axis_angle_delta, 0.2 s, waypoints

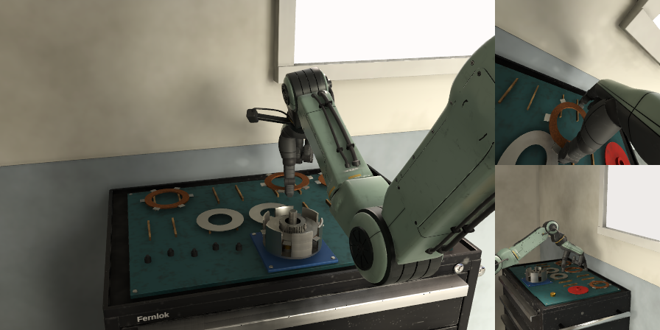R 730 -83 60, 2 1 -100, 88 -47 2, 72, tips 19 -5 149, 19 118 150, 8 53 77, -13 51 68. Base. Camera -142 362 476, 87 -34 -37, -37 -93 0

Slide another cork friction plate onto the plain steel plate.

position: -4.3 1.8 1.7; rotation: 0.97 0.23 0.00 1.0; gripper: 5.7; thumb: 0.0 0.8 0.1; index: 0.0 -0.7 0.2; middle: 0.0 0.0 0.0; ring: 0.0 0.0 0.0
base: 0.0 0.0 0.0
